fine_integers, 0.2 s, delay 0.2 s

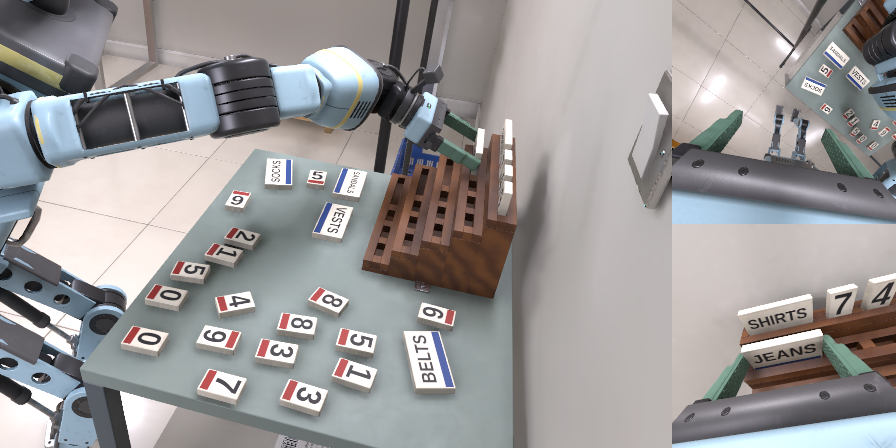R 817 -129 137, 83 -41 -38, -44 -90 0, 99. L 474 154 384, 0 0 -100, 0 -100 0, 110. Base. Camera 356 -959 594, 22 79 -58, 97 -21 8
81727,-12948,13665,23584,-5403,15750,9879,47448,15420,38399,31406,21,0,11000,0,0,0

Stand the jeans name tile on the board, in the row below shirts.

81720,-12946,13207,23621,-5412,15709,8895,47441,15409,38405,31408,21,1,11000,-2,-17,-2
